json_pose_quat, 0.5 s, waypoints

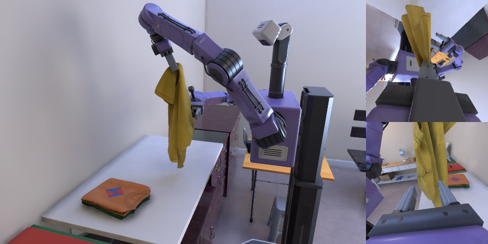R 420 31 257, -8 99 -14, 100 8 0, 56. L 451 159 491, -28 -39 -88, 41 -87 26, 3. Base. Camera 99 1202 610, 28 -91 -30, -96 -29 0
{"right": {"position": [0.420, 0.031, 0.257], "rotation": [0.483, -0.511, -0.553, -0.446], "gripper": 0.056}, "left": {"position": [0.451, 0.159, 0.491], "rotation": [0.170, 0.951, 0.185, -0.179], "gripper": 0.003}, "base": [0.000, 0.000, 0.000]}

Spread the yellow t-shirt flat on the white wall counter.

{"right": {"position": [0.427, 0.063, 0.278], "rotation": [0.520, -0.458, -0.601, -0.398]}, "left": {"position": [0.452, 0.160, 0.491], "rotation": [0.171, 0.951, 0.184, -0.180]}}
